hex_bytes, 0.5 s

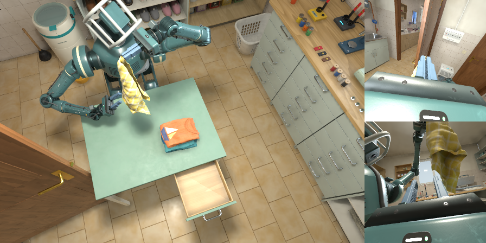R -344 1122 628, 77 -61 16, 19 -1 -98, 40. L -214 720 589, -78 8 -63, -63 1 78, 3. Base. Camera 2184, 0 92 40, 100 0 0

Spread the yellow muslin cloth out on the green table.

82283E8317FE80E803A23800800800800800800F42800800800
